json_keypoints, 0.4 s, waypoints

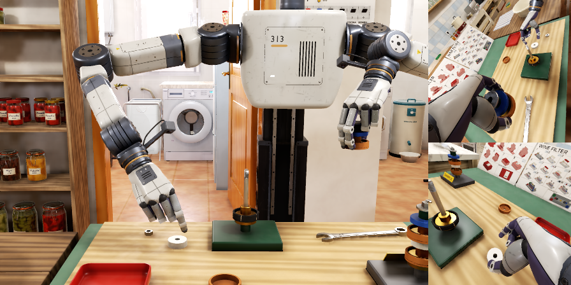R 485 -278 71, -17 39 -91, 91 41 0, 36, tips 15 12 124, 15 82 125, 6 44 74, -10 40 64, -22 40 58. L 408 106 235, 0 0 -100, -76 66 0, 51, tips 15 -13 125, 24 -79 126, 6 -79 126, -10 -43 56, -22 -42 51. Base. Camera 1378 -158 423, -98 -5 -20, -5 100 0
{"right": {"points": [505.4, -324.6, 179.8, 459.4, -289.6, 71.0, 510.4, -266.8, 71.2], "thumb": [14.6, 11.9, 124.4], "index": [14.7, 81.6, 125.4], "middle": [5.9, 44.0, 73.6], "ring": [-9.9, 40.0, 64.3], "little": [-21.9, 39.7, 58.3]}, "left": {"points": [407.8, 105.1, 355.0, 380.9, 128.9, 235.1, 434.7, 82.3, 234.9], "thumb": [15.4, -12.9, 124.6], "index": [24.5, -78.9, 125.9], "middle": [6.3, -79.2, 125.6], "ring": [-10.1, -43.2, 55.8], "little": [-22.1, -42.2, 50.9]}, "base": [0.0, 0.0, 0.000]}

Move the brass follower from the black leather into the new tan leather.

{"right": {"points": [492.3, -255.2, 229.8, 445.9, -220.2, 121.1, 497.1, -197.2, 121.1], "thumb": [14.7, 11.3, 124.3], "index": [14.7, 81.5, 125.4], "middle": [5.7, 44.0, 73.7], "ring": [-10.0, 40.0, 65.8], "little": [-21.3, 38.7, 59.9]}, "left": {"points": [406.6, 105.2, 355.3, 385.5, 123.3, 235.2, 428.4, 86.6, 235.4], "thumb": [17.0, -31.8, 121.6], "index": [23.5, -69.2, 124.8], "middle": [6.0, -70.2, 123.6], "ring": [-10.2, -43.5, 55.7], "little": [-21.8, -42.2, 50.8]}, "base": [0.1, 0.1, 0.000]}
